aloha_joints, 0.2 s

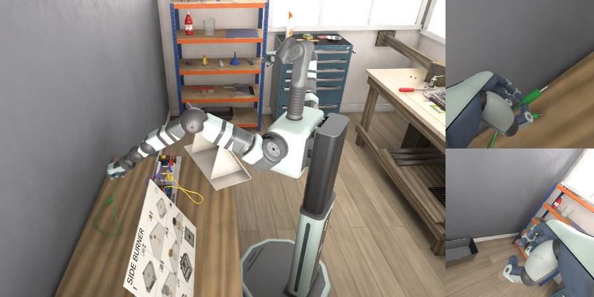R joints 157 43 -52 53 -53 -34 12, 491 -622 1181, 33 25 -91, 90 -37 22, 11, tips 15 23 91, 15 56 92, 5 37 62, -9 33 55. L joints 129 25 -11 76 1 -2 12, 648 464 974, 26 -11 -96, -78 -61 -14, 0, tips 15 -30 90, 16 -45 91, 5 -37 54, -9 -36 48. Torso joints 722. Base. Camera -336 1129 1839, 46 -70 -55, -84 -54 -1
[2.250, 0.438, -0.195, 1.328, 0.019, -0.032, 0.204, 0.00, 0.015, -0.030, 0.090, 0.016, -0.045, 0.091, 0.005, -0.037, 0.054, -0.009, -0.036, 0.048, 2.732, 0.749, -0.908, 0.918, -0.932, -0.596, 0.213, 0.13, 0.015, 0.023, 0.091, 0.015, 0.056, 0.092, 0.005, 0.037, 0.062, -0.009, 0.033, 0.055, 0.722, 0.000, 0.000, 0.000]

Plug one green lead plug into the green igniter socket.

[2.335, 0.352, -0.254, 1.460, -0.029, 0.093, 0.047, 0.00, 0.016, -0.035, 0.087, 0.017, -0.040, 0.089, 0.005, -0.037, 0.054, -0.009, -0.035, 0.048, 2.733, 0.749, -0.908, 0.919, -0.932, -0.596, 0.213, 0.13, 0.015, 0.023, 0.090, 0.015, 0.056, 0.092, 0.005, 0.037, 0.062, -0.009, 0.033, 0.055, 0.722, 0.000, 0.000, 0.000]
